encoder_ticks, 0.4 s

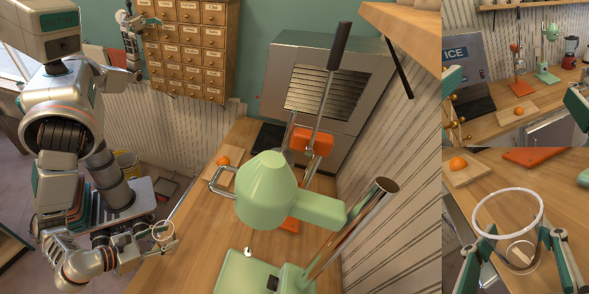R joints -28 7 73 122 -120 102 -90, 282 -568 57, 88 24 -42, 26 -96 0, 64. L joints 60 41 9 121 -101 97 -43, 424 226 564, 35 -93 -7, -90 -32 -29, 144. Torso joints 346. Camera 307 -945 752, 31 70 -64, 92 -39 2
1724,2129,2882,3439,683,3213,1023,64,2728,2512,2148,3422,900,3152,1562,144,346

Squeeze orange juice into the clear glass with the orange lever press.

1728,2145,2895,3467,682,3220,1066,54,2727,2512,2149,3422,900,3153,1561,144,346
